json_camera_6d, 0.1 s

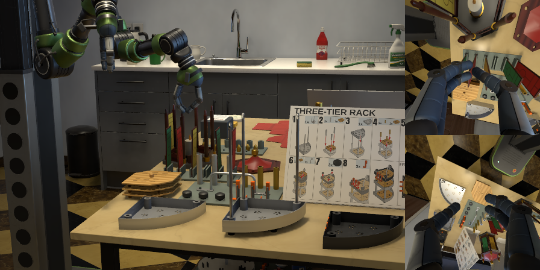R -271 -199 1883, 2 98 22, -22 -21 95, 45, tips 0 -31 145, 12 31 147, -12 31 147. L -55 -88 2231, -11 96 26, 96 17 -21, 0, tips 0 7 142, 12 -8 145, -12 -8 145. Base. Camera 639, -2 -97 -22
{"right": {"position": [-0.271, -0.199, 1.883], "rotation": [-0.976, 0.070, -0.206, -0.216, -0.211, 0.953], "gripper": 0.045, "thumb": [0.000, -0.031, 0.145], "index": [0.012, 0.031, 0.147], "middle": [-0.012, 0.031, 0.147]}, "left": {"position": [-0.055, -0.088, 2.231], "rotation": [0.245, -0.222, 0.944, 0.963, 0.170, -0.209], "gripper": 0.000, "thumb": [0.000, 0.007, 0.142], "index": [0.012, -0.008, 0.145], "middle": [-0.012, -0.008, 0.145]}, "base": [0.000, 0.000, 0.000]}

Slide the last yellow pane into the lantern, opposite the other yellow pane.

{"right": {"position": [-0.270, -0.199, 1.883], "rotation": [-0.976, 0.070, -0.206, -0.216, -0.211, 0.953], "gripper": 0.045, "thumb": [0.000, -0.032, 0.145], "index": [0.012, 0.030, 0.146], "middle": [-0.012, 0.030, 0.146]}, "left": {"position": [-0.035, -0.060, 2.185], "rotation": [0.231, -0.223, 0.947, 0.966, 0.166, -0.196], "gripper": 0.011, "thumb": [0.000, 0.015, 0.146], "index": [0.012, -0.013, 0.147], "middle": [-0.012, -0.014, 0.147]}, "base": [0.000, 0.000, 0.000]}
